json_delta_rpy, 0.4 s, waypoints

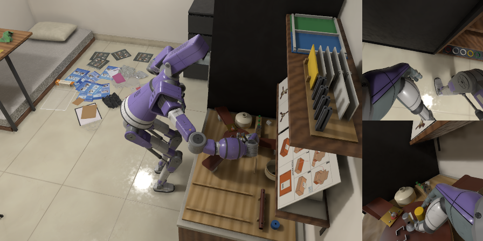R 538 -295 882, -38 65 -66, 87 49 -2, 20, tips 15 22 124, 15 71 125, 6 43 74, -10 40 66. L 122 312 520, -59 -53 -61, -65 -12 75, 96, tips 15 12 123, 21 -106 124, 4 -106 125, -13 -107 122. Base. Camera 157 -1440 2181, 0 71 -71, 100 -1 -1

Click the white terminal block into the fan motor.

{"right": {"position": {"x": -2.5, "y": -9.3, "z": 43.3}, "rotation": {"roll": -3.5, "pitch": -3.0, "yaw": -1.9}, "thumb": {"thumb_x": -0.2, "thumb_y": 0.1, "thumb_z": 0.0}, "index": {"index_x": -0.1, "index_y": -0.4, "index_z": 0.0}, "middle": {"middle_x": 0.0, "middle_y": 0.2, "middle_z": 0.5}, "ring": {"ring_x": 0.0, "ring_y": 0.0, "ring_z": 0.1}}, "left": {"position": {"x": 0.0, "y": 0.0, "z": -0.1}}}
